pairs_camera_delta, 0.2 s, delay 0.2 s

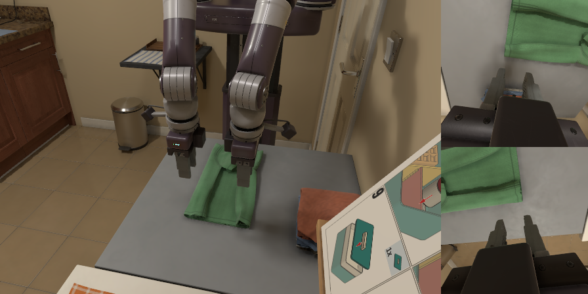R -80 49 770, 1 78 63, -22 61 -76, 32. L 57 67 748, 2 78 63, 22 -62 76, 31. Base. Camera 1424, 1 -84 -54

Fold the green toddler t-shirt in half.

R: position x=+0 y=+33 z=+21 | L: position x=+0 y=+33 z=+21 rotation rx=-0.1 ry=+0.0 rz=+0.0
